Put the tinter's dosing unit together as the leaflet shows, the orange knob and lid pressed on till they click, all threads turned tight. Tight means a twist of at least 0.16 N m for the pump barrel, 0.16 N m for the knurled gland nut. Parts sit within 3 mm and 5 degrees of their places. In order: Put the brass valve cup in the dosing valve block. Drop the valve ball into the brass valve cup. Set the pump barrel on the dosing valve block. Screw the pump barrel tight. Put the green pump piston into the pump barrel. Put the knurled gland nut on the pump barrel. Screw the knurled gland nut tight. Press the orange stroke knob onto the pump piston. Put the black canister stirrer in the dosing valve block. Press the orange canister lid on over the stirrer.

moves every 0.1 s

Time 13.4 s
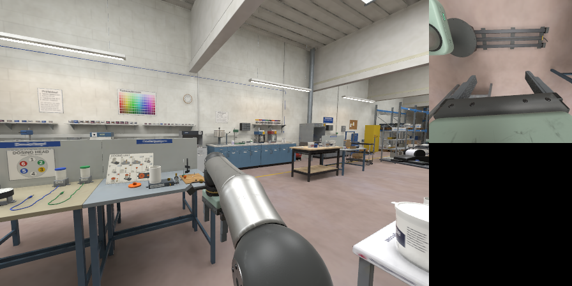C503 R499586378498600501451498587110e517541290 E475504

hold
E502510
E508535
E515569
E521598
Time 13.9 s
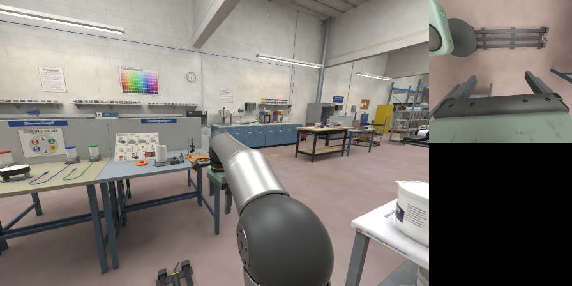C513 R504582378498600501455498589110e519537289 E477514

E524611
E522606
E517581
hold
hold
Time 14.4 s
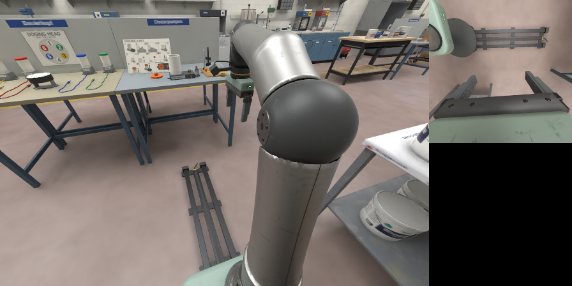C539 R519572378498600501464498593110e525526288 E483541

hold
hold
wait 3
R500499500
R500497500e500497500
R500493500e500492500
